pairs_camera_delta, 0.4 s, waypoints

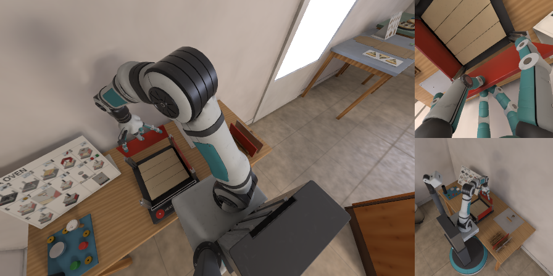R -341 -6 713, 5 52 85, -58 -68 45, 4, tips 0 -9 147, 89 -29 145, 6 9 146, -6 8 147, -94 -31 143. Base. Camera 844, 0 -56 -83

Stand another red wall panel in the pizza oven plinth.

position x=+4 y=+31 z=+51 rotation rx=-1.7 ry=-1.7 rz=+1.5 grip=+3 thumb thumb_x=+0 thumb_y=+22 thumb_z=-15 index index_x=+0 index_y=+0 index_z=+0 middle middle_x=-10 middle_y=-15 middle_z=-11 ring ring_x=+12 ring_y=-22 ring_z=-17 little little_x=+0 little_y=+0 little_z=+0 | base forward=+0 left=+0 turn_left=+0.0
